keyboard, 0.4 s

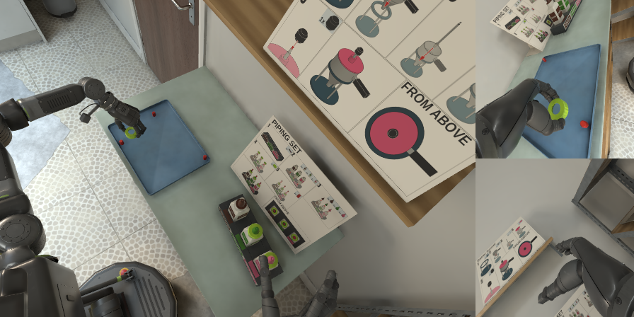R 169 513 43, 21 -11 97, 94 -26 -23, 96, tips 15 -12 123, 21 106 124, 4 106 125, -13 107 122, -28 104 102. L -289 994 580, -1 100 -2, -97 -1 23, 40, tips 15 -19 124, 24 -74 126, 6 -74 125, -9 -40 59, -21 -40 54. Base. Camera 1067, 11 89 44, 99 -13 0

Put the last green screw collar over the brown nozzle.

L> d74 r33 s52 k1 e7 j1 x15 ring 0 -1 -1 little -1 -1 -2
